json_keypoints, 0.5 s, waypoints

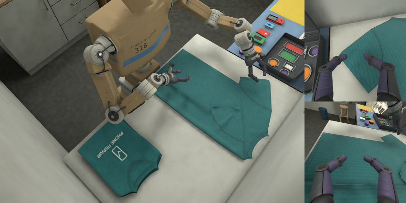R 314 29 102, 13 85 -51, 98 -5 17, 42, tips 0 -30 146, 0 29 146. L 637 302 71, 73 -10 -68, -16 -99 -3, 42, tips 0 30 146, 0 -28 147. Base. Camera 746 -611 1163, -37 33 -87, 74 66 -6
{"right": {"points": [298.1, -72.9, 163.4, 283.0, 30.6, 96.9, 344.4, 27.4, 107.2], "thumb": [0.0, -29.6, 145.9], "index": [0.0, 29.2, 146.4]}, "left": {"points": [549.7, 314.8, 151.7, 632.1, 272.1, 69.6, 642.3, 332.9, 71.4], "thumb": [0.0, 29.8, 146.1], "index": [0.0, -28.5, 146.5]}, "base": [0.0, 0.0, 0.000]}

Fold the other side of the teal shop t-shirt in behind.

{"right": {"points": [207.6, 81.2, 129.8, 169.6, 177.6, 61.9, 231.4, 183.3, 63.8], "thumb": [0.0, -29.5, 145.9], "index": [0.0, 29.8, 146.7]}, "left": {"points": [568.4, 328.0, 128.8, 653.2, 296.2, 44.2, 653.8, 357.7, 44.1], "thumb": [0.0, 29.4, 146.5], "index": [0.0, -28.8, 146.6]}, "base": [0.2, 0.0, 0.000]}
